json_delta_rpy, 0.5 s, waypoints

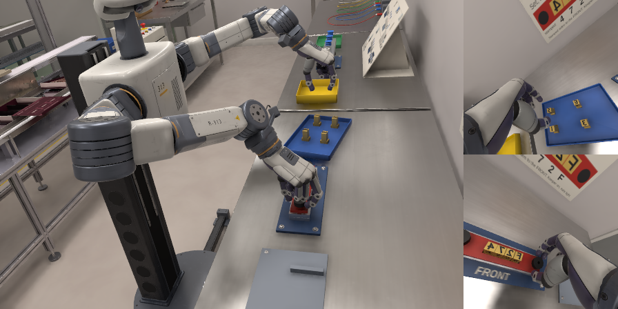R 522 -239 58, -2 1 -100, 98 -22 -3, 32, tips 15 23 124, 24 71 125, 6 70 125, -10 40 66, -22 39 59. L 541 177 161, 0 0 -100, -100 1 0, 22, tips 15 -21 124, 15 -73 125, 6 -43 74, -10 -40 66, -21 -39 60. Base. Camera 639 -942 612, -30 81 -51, 95 27 -14

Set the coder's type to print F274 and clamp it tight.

{"right": {"position": {"x": 0.4, "y": -0.8, "z": -0.9}, "rotation": {"roll": 0.6, "pitch": -0.9, "yaw": 47.2}, "thumb": {"thumb_x": 0.2, "thumb_y": 0.1, "thumb_z": 0.0}, "index": {"index_x": 0.0, "index_y": -0.1, "index_z": 0.1}, "middle": {"middle_x": 0.0, "middle_y": 0.1, "middle_z": 0.0}, "ring": {"ring_x": 0.0, "ring_y": 0.0, "ring_z": 0.2}, "little": {"little_x": 0.2, "little_y": 0.0, "little_z": 0.0}}, "left": {"position": {"x": 0.2, "y": 0.0, "z": -0.3}, "thumb": {"thumb_x": -0.1, "thumb_y": 0.7, "thumb_z": 0.0}, "index": {"index_x": -0.3, "index_y": -0.1, "index_z": 0.0}, "middle": {"middle_x": 0.4, "middle_y": 0.1, "middle_z": -0.3}, "ring": {"ring_x": 0.0, "ring_y": 0.0, "ring_z": -0.2}, "little": {"little_x": -0.6, "little_y": -0.1, "little_z": -0.6}}, "base": {"forward": 0.0, "left": 0.1, "turn_left": 0.0}}
